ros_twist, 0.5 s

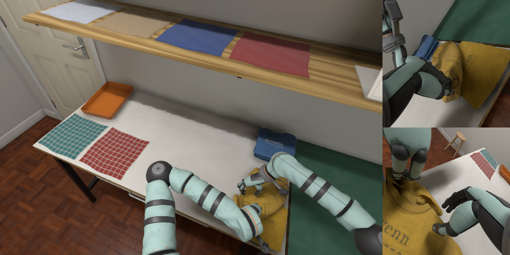R 532 76 895, -9 -19 -98, -19 97 -17, 36, tips 13 15 104, 18 63 105, 3 63 105. L 426 60 906, 0 0 -100, -95 31 0, 0, tips 11 -36 104, 18 -43 106, 4 -36 103. Base. Camera 117 202 1641, 64 22 -74, 38 -92 5

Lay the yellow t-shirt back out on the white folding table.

right_twist: {linear: {x: -0.009, y: 0.016, z: -0.042}, angular: {x: -0.08, y: -0.01, z: 0.00}}
right_gripper: {position: 0.036}
right_thumb: {thumb_x: 0.000, thumb_y: 0.000, thumb_z: 0.000}
right_index: {index_x: 0.000, index_y: 0.000, index_z: 0.000}
right_middle: {middle_x: 0.000, middle_y: 0.000, middle_z: 0.000}
left_twist: {linear: {x: 0.000, y: 0.000, z: 0.000}, angular: {x: 0.00, y: 0.00, z: 0.00}}
left_gripper: {position: 0.000}
left_thumb: {thumb_x: 0.000, thumb_y: 0.000, thumb_z: 0.000}
left_index: {index_x: 0.000, index_y: 0.000, index_z: 0.000}
left_middle: {middle_x: 0.000, middle_y: 0.000, middle_z: 0.000}
cmd_vel: {linear: {x: 0.000, y: 0.000}, angular: {z: 0.000}}
